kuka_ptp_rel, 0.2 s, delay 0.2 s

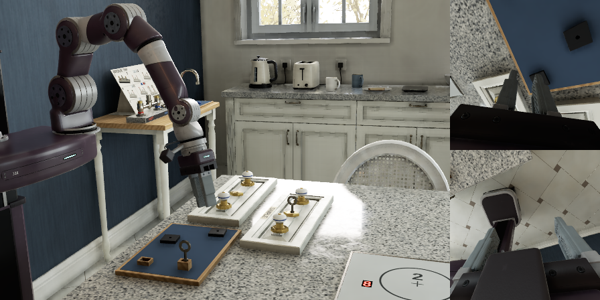R joints 30 -4 11 127 0 46 -30, 288 -319 285, 0 0 -100, 0 -100 0, 94. L joints -1 15 52 82 14 15 55, 494 170 114, 28 -7 -96, -88 38 -28, 26. Torso joints 786. Base. Camera 1188 -901 551, -50 84 -24, 86 50 -3

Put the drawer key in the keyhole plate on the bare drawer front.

L: PTP_REL {A1 -5.90, A2 9.18, A3 -6.62, A4 -9.16, A5 -3.26, A6 12.40, A7 -8.75}
